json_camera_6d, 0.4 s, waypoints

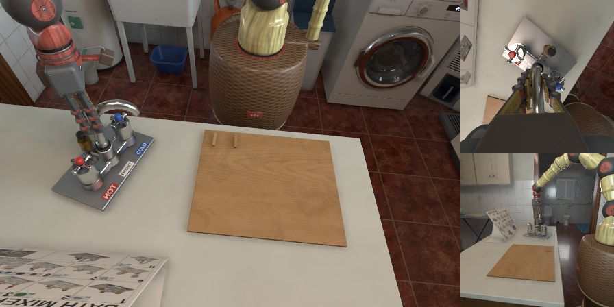R -324 -74 660, -5 60 80, -32 -77 55, 21. Camera 686, 5 -60 -80
{"arm": {"position": [-0.324, -0.074, 0.660], "rotation": [-0.947, 0.225, -0.230, -0.318, -0.769, 0.555], "gripper": 0.021}}

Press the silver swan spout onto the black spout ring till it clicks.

{"arm": {"position": [-0.324, -0.074, 0.660], "rotation": [-0.970, -0.220, 0.101, 0.236, -0.771, 0.591], "gripper": 0.009}}
